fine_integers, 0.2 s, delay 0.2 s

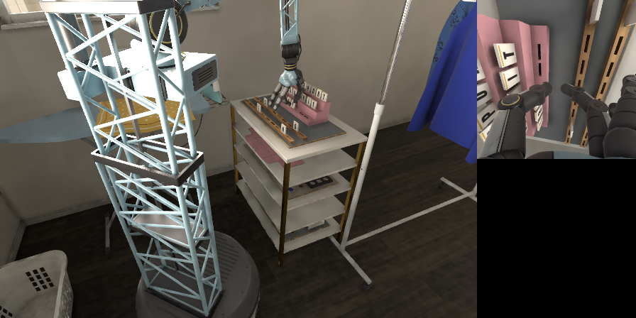R 757 -218 117, 11 -8 -99, -72 68 -14, 15, tips 0 -20 175, 30 120 161, 0 18 178, -30 117 163. Base. Camera -604 -570 709, 73 37 -57, 43 -90 -4
75742,-21818,11728,-12221,28116,-1839,1496,0,-2016,17531,3034,12026,16080,0,1810,17808,-3035,11718,16303,0,0,0

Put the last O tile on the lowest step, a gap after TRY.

65868,-26272,11065,-12513,28817,-157,1519,0,-2021,17630,3034,12555,15583,0,1829,17804,-3034,12418,15703,4,0,1
